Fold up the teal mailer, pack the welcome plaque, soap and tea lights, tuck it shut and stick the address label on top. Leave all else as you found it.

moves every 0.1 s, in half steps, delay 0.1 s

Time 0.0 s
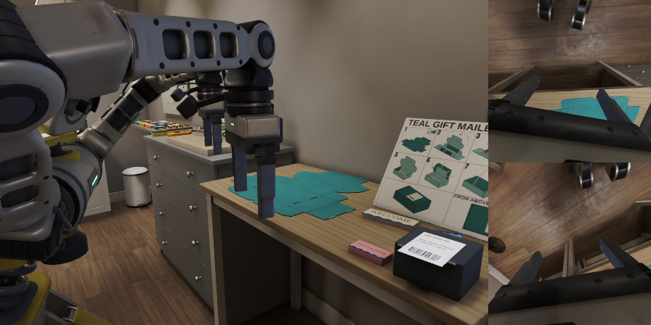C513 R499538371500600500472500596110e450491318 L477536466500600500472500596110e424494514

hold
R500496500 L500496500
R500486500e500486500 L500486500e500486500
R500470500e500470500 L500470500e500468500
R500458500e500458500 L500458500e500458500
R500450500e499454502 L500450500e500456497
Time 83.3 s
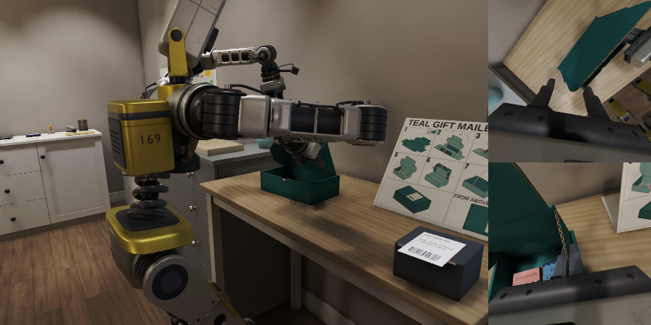C513 R561562518563562547558503419002e562519430 L532524556522597506455515412055e451473576

L540492508502536510500
L539492510505536510505
L539494507504536511500
L537502503501532514500
L531534485499522520500
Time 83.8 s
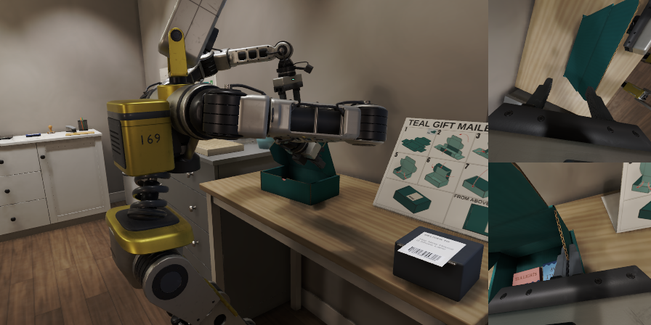C513 R561562518563562547558503419002e562519430 L542522558514599502429512430064e464475571

L523562470498512524500
L512548476
L504518493499502504500
L499502502500500500500
hold
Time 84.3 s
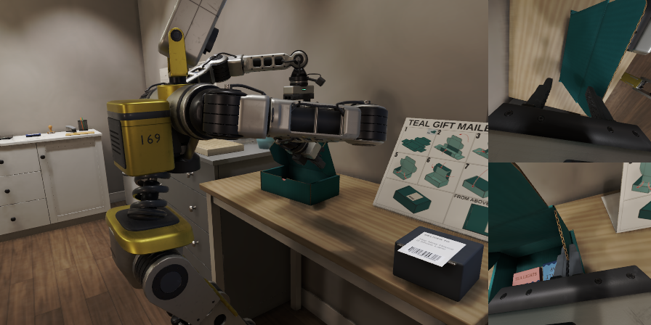C513 R561562518563562547558503419002e562519430 L547531553500600500421500439064e476480565

L500500497
L493506481500496500500
L483512464500494500500e490490502
L477524465e486492507
L476536469
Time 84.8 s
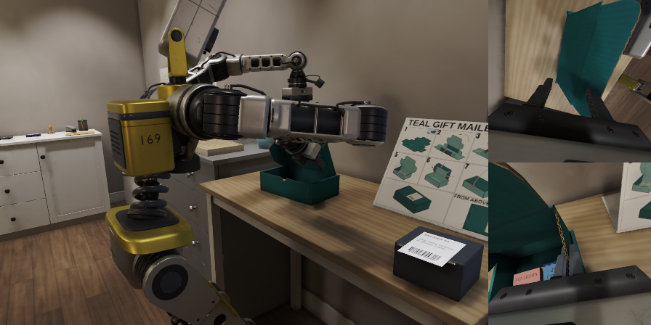C513 R561563518563561548558503419002e562519430 L545532549500600500423500437064e475479566

R502500501497502500500 L477546475
L480552480499500502496
L489552488495500506500
L501550498490500512493
L507546504487500515500
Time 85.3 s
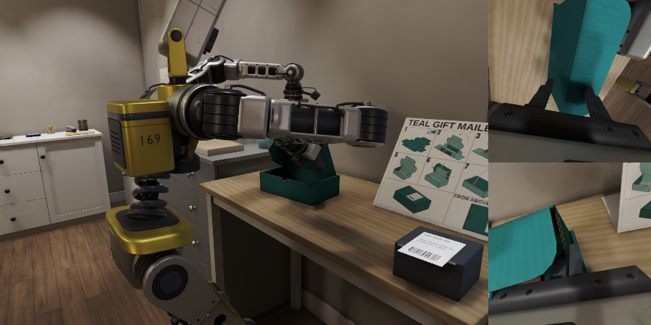C513 R561563518564560548558504419002e562520430 L540542544497600498423496437052e473481568

L512548508490498512490
L511546509495498506500
L502526501499500502491
L494512498
R499498502499500502516 L492510493
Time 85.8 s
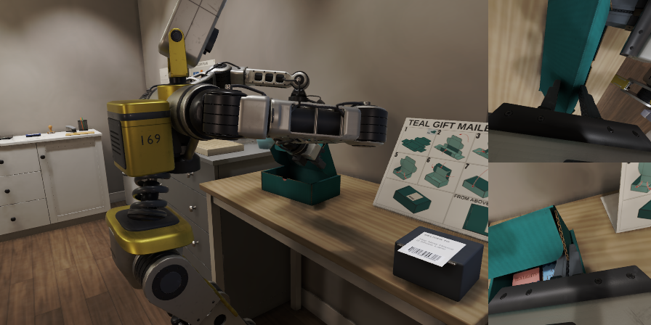C513 R561563518564561547557503418002e562520430 L542548545489599491424486437036e478487567

hold
L497510495
hold
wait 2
R496494502
R476494485500500500500
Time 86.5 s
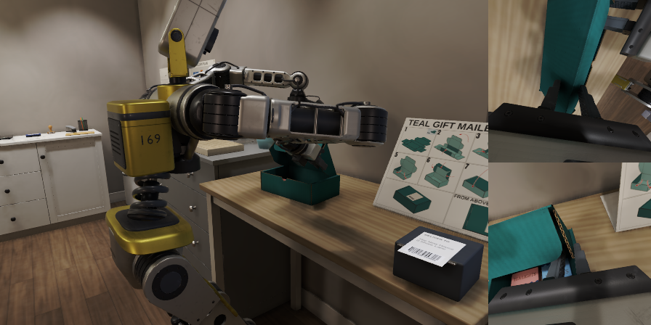C513 R561563517564562546557503418018e562520430 L541548545490599492424487437036e477487568

R462490465499498502500
R484484442493496505500e508478451
R523474430488492508503e508460414
R543468426485490511500e502458391
R543468431487490512500e492462396
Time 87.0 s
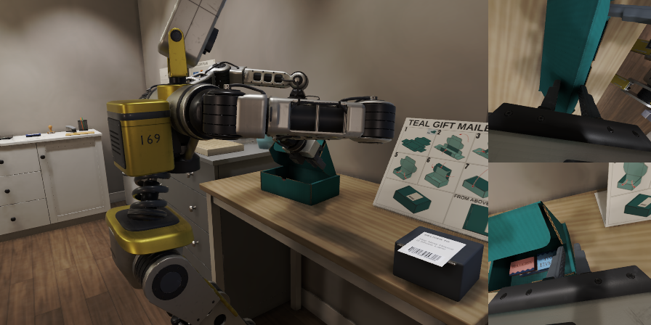C513 R558559506560566546560501420021e563515420 L541548545489599492424486437035e477487568

R526480457491494508500
R510494485
hold
hold
hold
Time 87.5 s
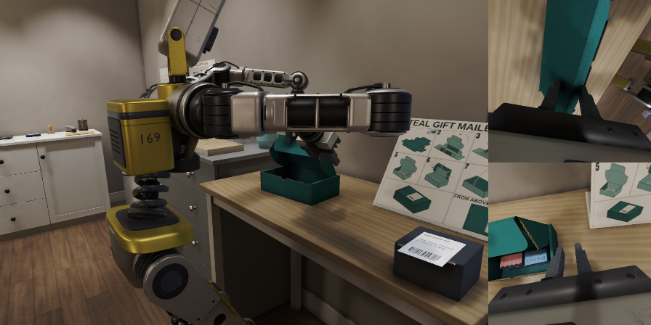C513 R564555497554572544564499423021e562510406 L541548545489599492424486437035e477487568

hold
R520504459492490491500 L491514492509500489500
R538510419486480480500 L480522486518500479500
R543510400483476477500 L472530481521500476500
R542512402483474477500 L473536482520500477500
R542512405483474477500 L476542485520500477500
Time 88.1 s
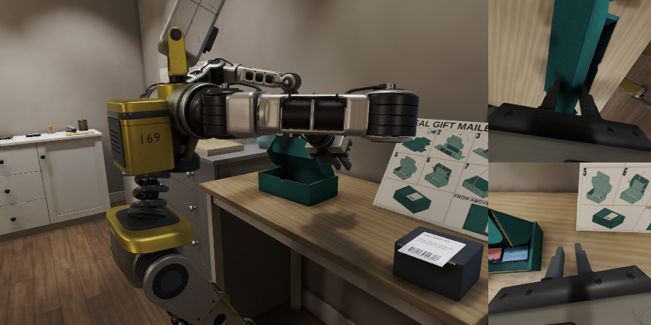C513 R570556482557569544572485432021e556510389 L538550543503600503423504436036e472483571

R538510403483476477503 L476546482520502477500e487486500
R532508401481476476500 L475550484520502477500e495486493
R525506400481476476500 L478550486518500479500
R516504398481476476500 L484540491520500477500
R508504396480478477500e377496434 L485540493521500476500
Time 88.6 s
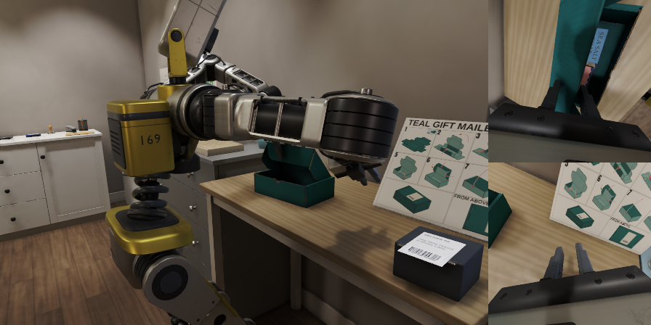C513 R579559456561564547579458455024e532511360 L533559538527594522428535440035e469478570

R498500395480478477500e372490443 L487544494521500476500
R486498396481478476500e368474458 L488542495517500480510
R476496395483480477500e373448476 L490532494503502500500
R471496396481480479503e389424494 L488522492489502519508
R471496399480480477500e413402510 L487520491480502530500
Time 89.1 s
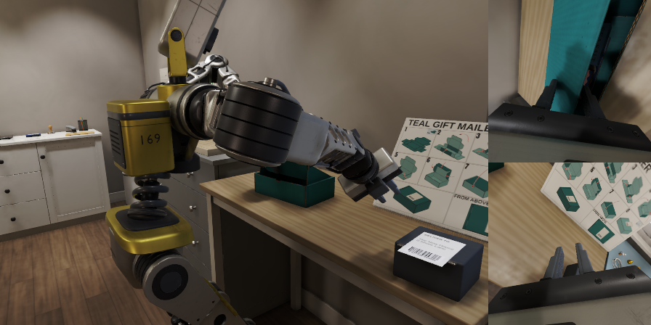C513 R577559427564559549574436479024e498505347 L530567536543584534435555447046e474480567

R470498400481480476500 L487518491475500532507
R471506402480478477500 L485520490475500532500
R476514405477478478500 L488524490477500530500
R479522414479478479500e500466516 L491526492482500521500
R484530420479476479503e519480508 L495526496490500512500
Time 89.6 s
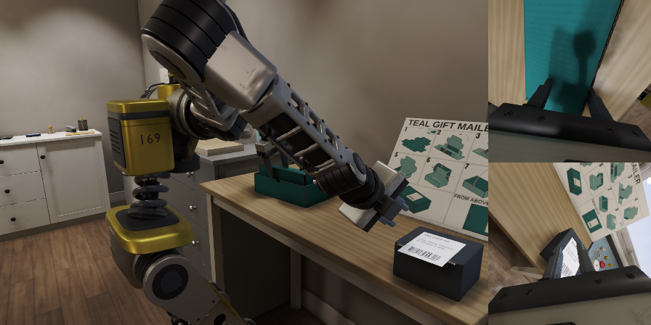C513 R569559400567554551560420507027e483481352 L527571534519597516424525439063e472483570

R492540427477476480500e536494502 L495530496492500509500
R502546439479480482500e536516492 L496528499493500508500
R518548473486488488500 L497502500492502506500
R530544505494494495500 L497472503490502505495
R522526514 L501446511487500502500
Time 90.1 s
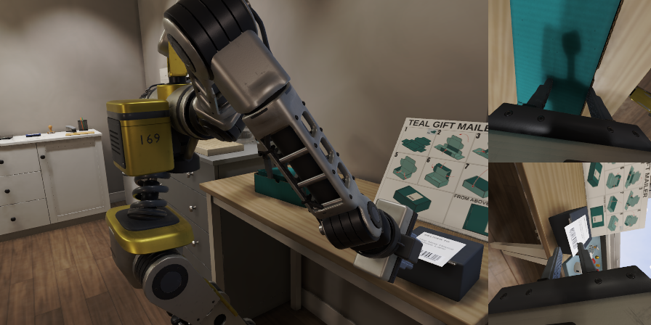C513 R568570383566553554542415532030e490482352 L526573533513599509423516438063e472486572

L507438519483500498487e455484522
L513458534478502492500
L518482547474502488488
L520496554472502487500
L520498554470502485488
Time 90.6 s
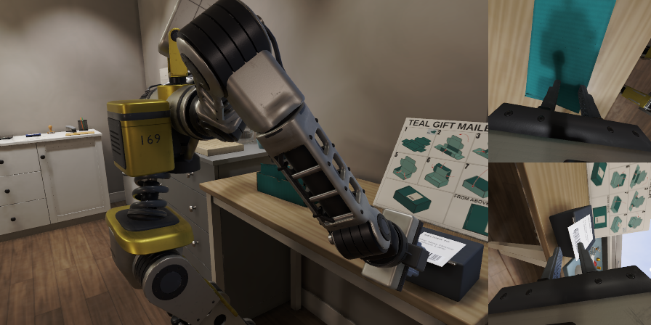C513 R571573385566553554541415533030e493486350 L528561540517598491423508437035e459486579

L520498554472502484500
L520498554472502484489
L520496554470502485500
L517496551473500485500
L510498532484500491500
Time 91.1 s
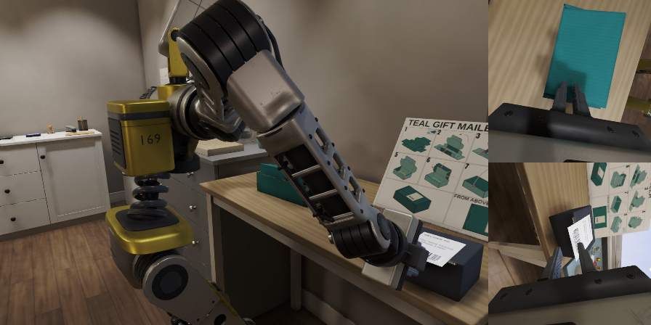C513 R571573385566553554541415533030e493485350 L534561555529589465422501437012e448499587

L504500511
hold
L501500498501500498500
hold
hold
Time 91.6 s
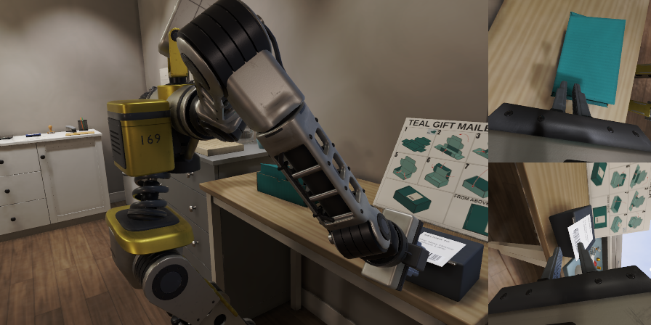C513 R571573385566553554541415533030e493485350 L535560559533585459422500438012e446502587

L488504474513500506512
L476508445526500512523
L471508433532498515500e527446484
L471506436532498515512
L470506437532500515500
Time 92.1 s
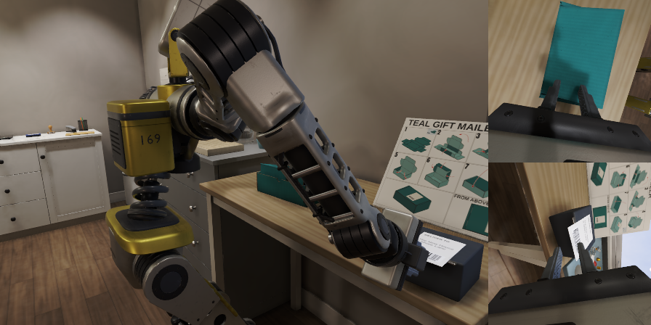C513 R571573385566553554541415533030e493486350 L531562550527592473422505437035e449495586

L470506437534500516511
L472506437534498513500
L474508441531498513504
L478518458523498510500
L485528474513500506500
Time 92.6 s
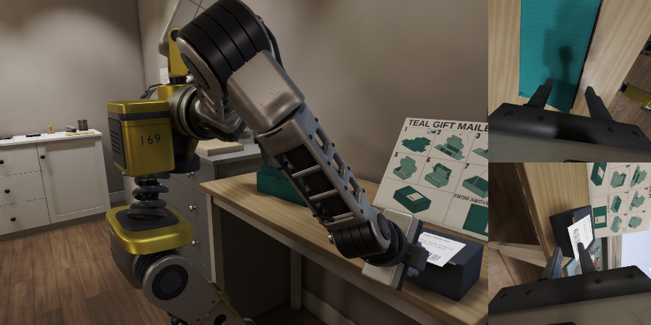C513 R571573385566553554541415533030e493486350 L523563533515599503421514440062e464482575

L495530488506500502500
L498530496e516508493
L500530500e511510496
L500532500e511516499
L500532500499500502500e511516499
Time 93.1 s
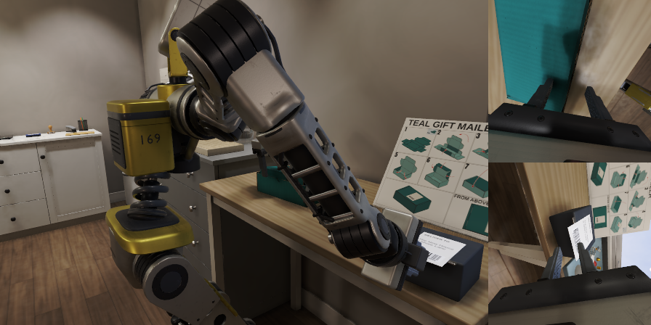C513 R571573385566553554541415533030e493485350 L521571529513599510421516440062e471483571

L502524501
L502490504496500502500
L501452508493500502496
L503434515489500501500
L507438522483502498485
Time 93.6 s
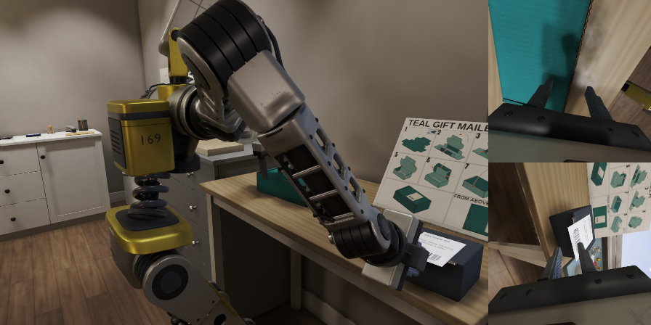C513 R571573385566553554541415533030e493486350 L521571530512599507421513440062e470483572

L514460536477502493500
L519484548474502488488
L520496554472502487500
L523498554470502485488
L521498552470500485500
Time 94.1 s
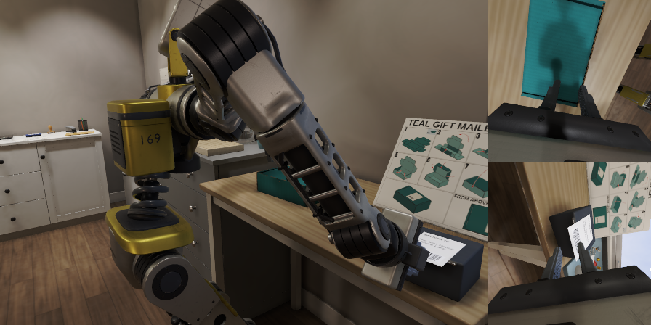C513 R571573385566553554541415533030e493486350 L525561539517598488421507439035e454488582

L521498552470500485489
L520496554470502485500
L520496551473502485500
L512498532485502490500
L504500511495500496500
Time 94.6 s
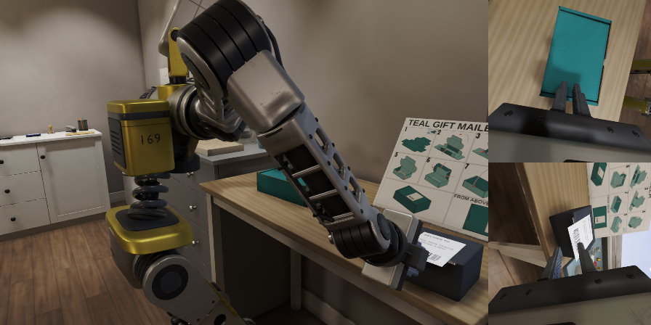C513 R571573385566553554541415533030e493485350 L531560555531586460421500439012e444500588

hold
hold
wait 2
L500500497
hold
L501500498
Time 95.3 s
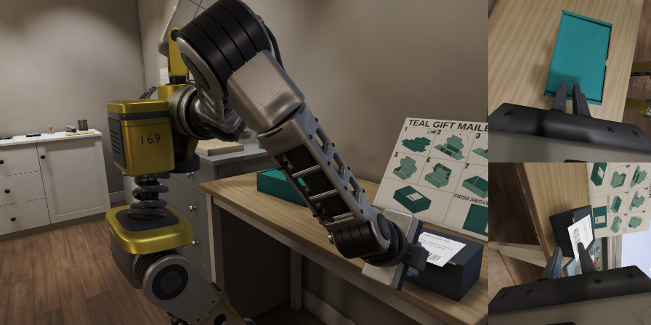C513 R571573385566553554541415533030e493485350 L531560556532585458421500439012e443501588

hold
hold
hold
R508500507
R517500514
R521500518
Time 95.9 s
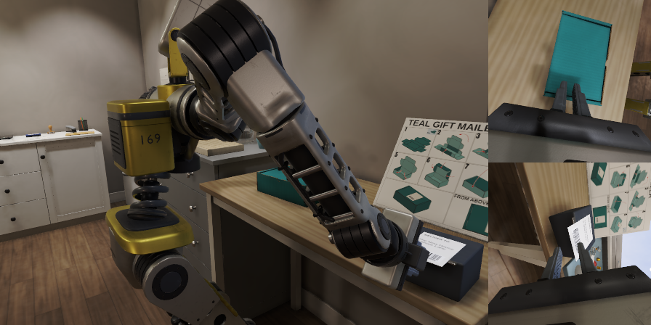C513 R571573385566553554541415533030e493486350 L531560556532585458421500439012e443501588

R520500517
R520500517500502500500
R518498516500502500481
R509494508
R500488500500500500472
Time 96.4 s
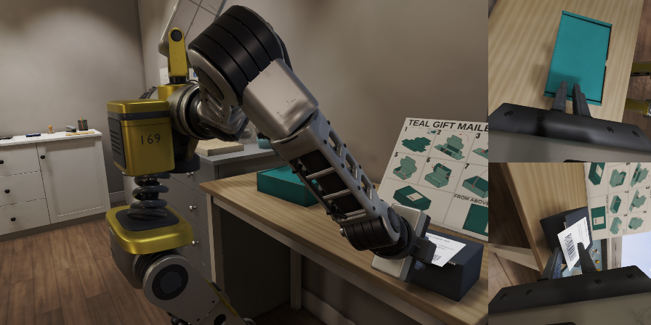C513 R577573390566553553542415532029e496488350 L531560556532585458421500439012e443501588

R495488496
R492498493
R494496495
R498494499
R502472501
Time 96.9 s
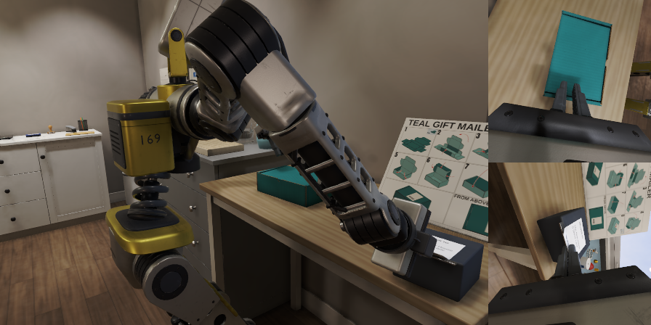C513 R576571389566553553542415532000e495486350 L531560556532585458421500439012e443501588

R503448503
R503436503
R503436503
R503436503e482452524
R503440503
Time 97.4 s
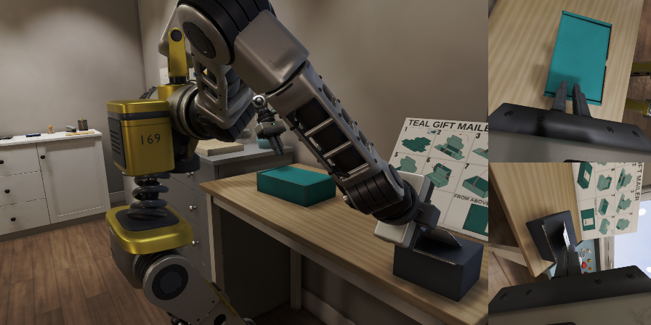C513 R577560390566553553542415532000e493475355 L531560556532585458421500439012e443501588

R503464503
R502488501
hold
hold
R503502545499498502500
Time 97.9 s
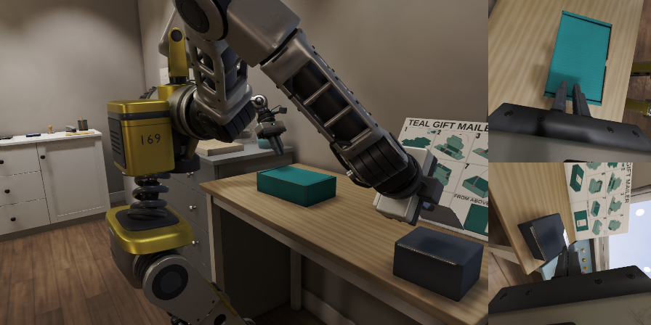C513 R577550390566553553542415532000e491469358 L531560556532585458421500439012e443501588

R506502592496498505500
R504502612496496507500
R504500609496496507500
R505502607496496507500
R504502609498496506500
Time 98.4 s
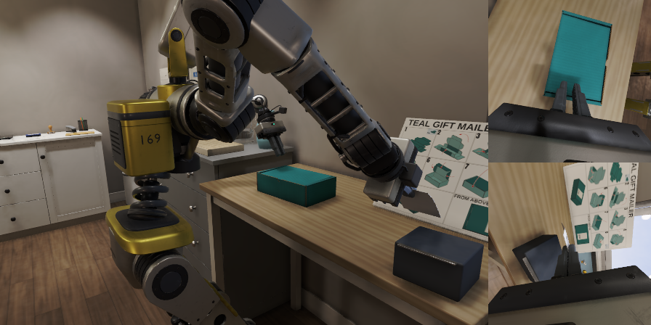C513 R579550412562557553545418536000e495473356 L531560556532585458421500439012e443501588

R503502610498496506500
R503500610496496505500e582574491
R500500608496498505500
R497502608498498506500 L500500500
R493502607499498504500
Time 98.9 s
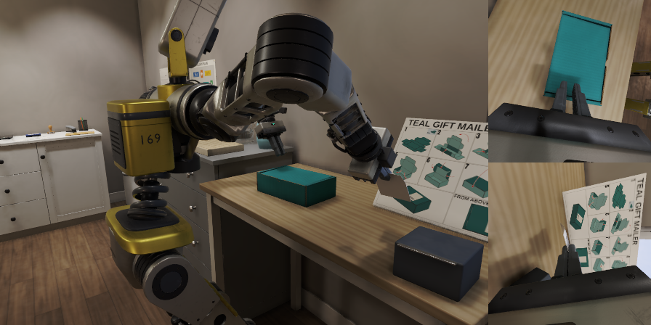C513 R579550442557562554548422540000e514492353 L531560556532585458421500439012e443501588

R488502606
R480502607499500502500
R473502606
R462502602498502499500
R455500598501504496500
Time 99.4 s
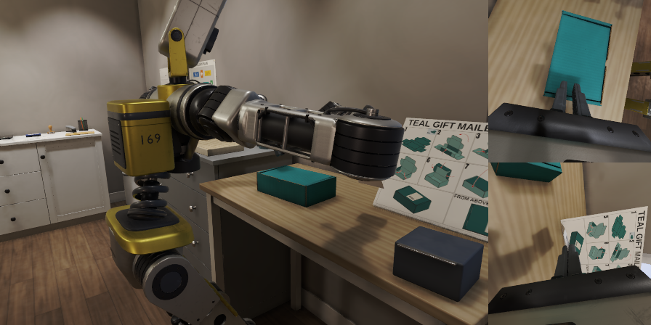C513 R575551471555564553550424541000e542521370 L531560556532585458421500439012e443501588

R451500597e554570628
R446500596502502494500e541556633
R445498595502504494500
R443498594502504494500
R442498592504504493500e513506632
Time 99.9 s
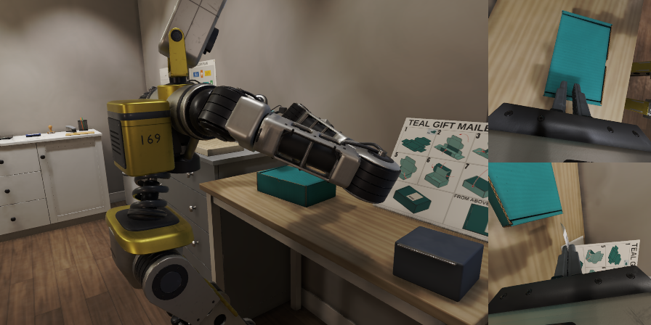C513 R562551497559561552548421538000e555540405 L531560556532585458421500439012e443501588

R439498593505504494500e514472628
R440496591505504494500e508452626
R440498588502502494500e495444622
R444504584502502494500e485442613
R449514575504502495500e479444598
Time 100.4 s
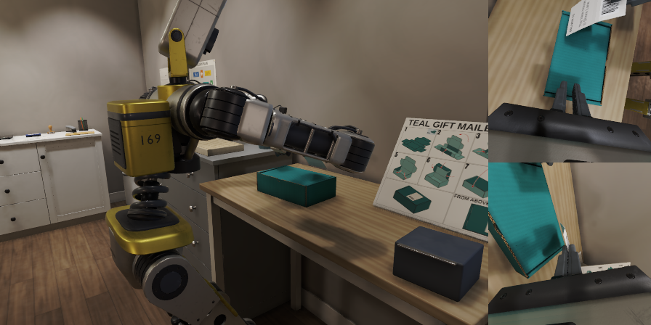C513 R546550522565555552544417534000e557533440 L531560556532585458421500439012e443501588

R468532546503502497500e483464559 Le503494497
R486546517e493484523 L505502497
R491548498e499488507 L532512475
R489544491e499492504 L558528457
R486542488e496494507 L564538453
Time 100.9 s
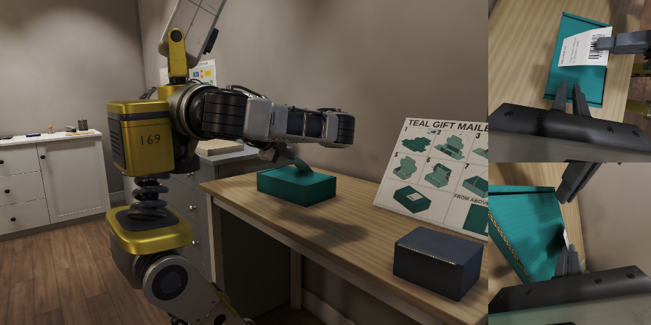C513 R538559533568552552542415532000e554524455 L534561554532585458420500439012e446501587

R485542487e495490512 L554540459500498500500
R485540490e495486515 L532540475
R488536492e495486515 L515538489
R494522495 L502534494500500500500
L498526496
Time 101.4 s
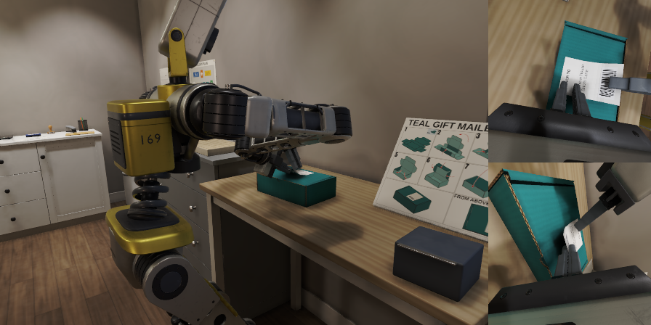C513 R535569530567553552542415532000e552521458 L545571545532585458421500439012e460505583

L495526496
R498502499
L497526497
hold
R498500499499500502514
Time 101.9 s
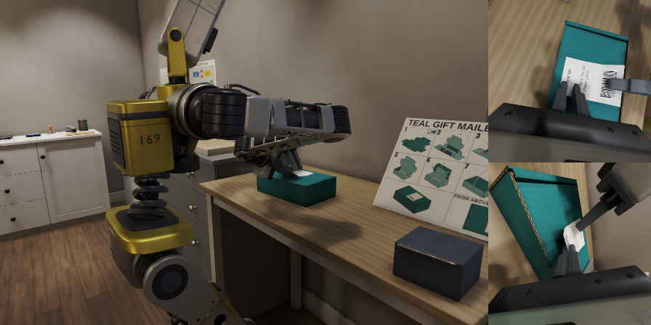C513 R534571530568552552542415532000e552521459 L546572545534584458421501439012e460505583

R502494501e502488501
R502488501e502478504
R486492488e498472511
R468496475e492474519
R467492471499500502500e492468519
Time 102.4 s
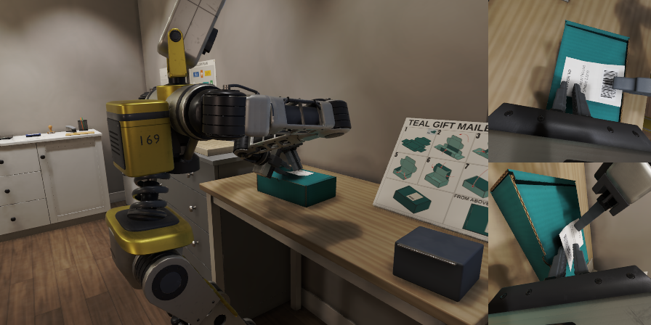C513 R534569529567553552542415532014e552517460 L546572545534584458421501439012e460505583

R478484476496500505500e494458513
R513478500492500509500e507446492 Le504510498
R548474528490500515500e516450472
R570488547490502515500
R574506553491500511500
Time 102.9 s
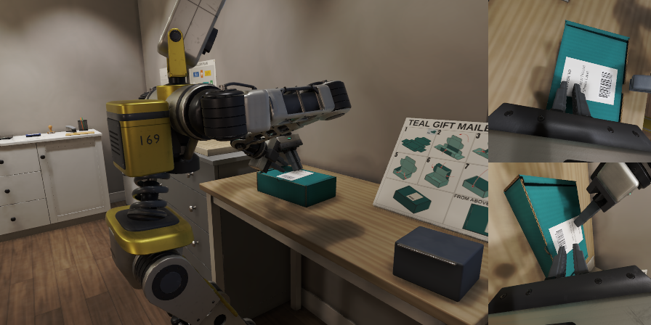C513 R531565525565558550546418535014e552506460 L546572545534584458421501439012e460505583

R562520548492498509500
R548530536496500507500
R527536521499500504500
R506536505
R484522489
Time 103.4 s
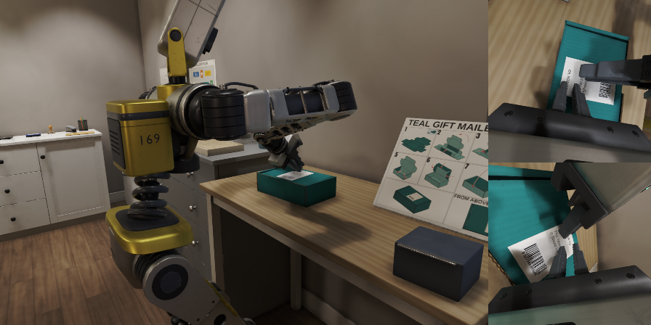C513 R546570537559567546553425540014e554508457 L546572545534584458421501439012e460505583

R470512477
R461514469
R458514466
R456514465
R458514466
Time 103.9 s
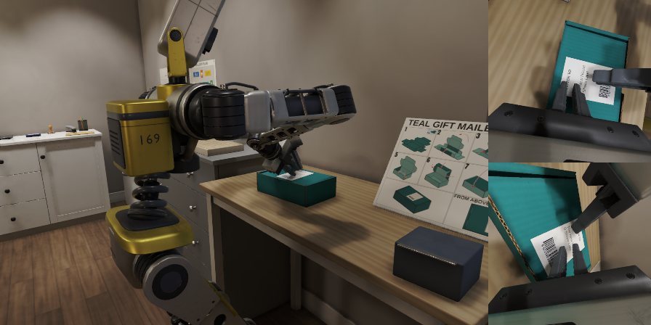C513 R540571532560565547552424539013e554510458 L546572545534584458421501439012e460505583

R470514477
hold
hold
hold
R485476487495500506508 L487486510499500504504
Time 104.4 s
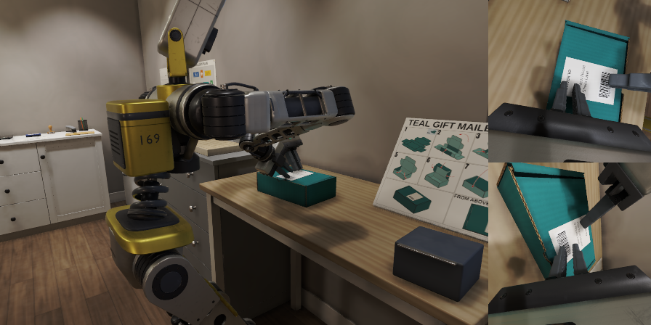C513 R535571528560565547552424539013e553510459 L546572545534584458421501439012e460505583

R480444475495500506527e503460490 L472450523499500504525
R488432458495500506500e516450469 L453430536
R495444438492500509520 L429438542500502500521
R503458426491500511500 L420450547
R504466422490500512520 L417458547502500501522
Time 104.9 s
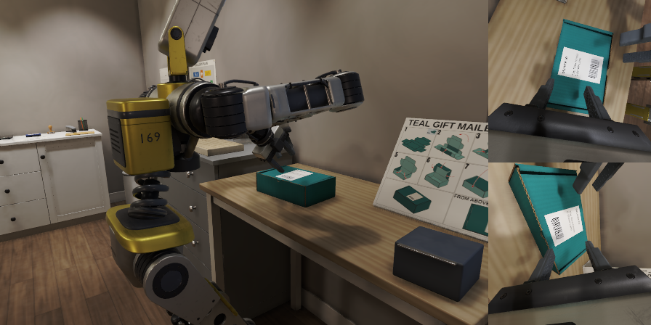C513 R532558517556571543556429543060e556502452 L534559553533585458421500439058e448500587

R505464420490500512500 L416456546
R504468425490500512500 L421460543
R503482453 L451476526
L484492510499502502500
L499500502
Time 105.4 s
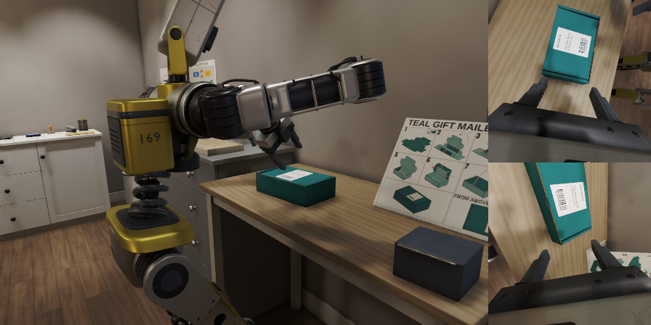C513 R533551500549578538562438548080e561496434 L516550563533585459421501438080e426499589

R500500500
R498500499
hold
hold
hold
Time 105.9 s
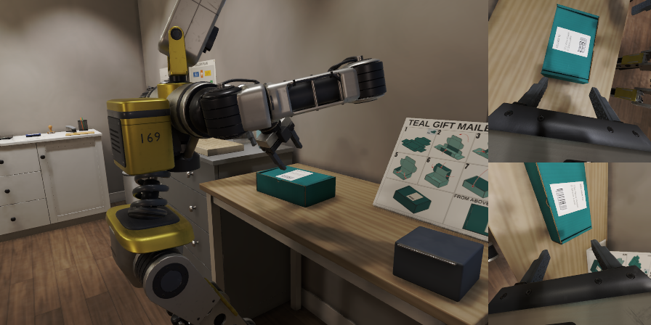C513 R533551500549578538562438548080e561496434 L516550563532585458421500439080e426499589

hold
hold
hold
hold
hold
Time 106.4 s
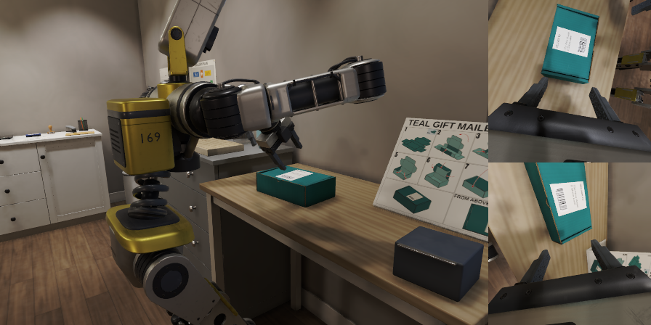C513 R533551500549578538562438548080e561496434 L516550563532585458421500439080e426499589

done
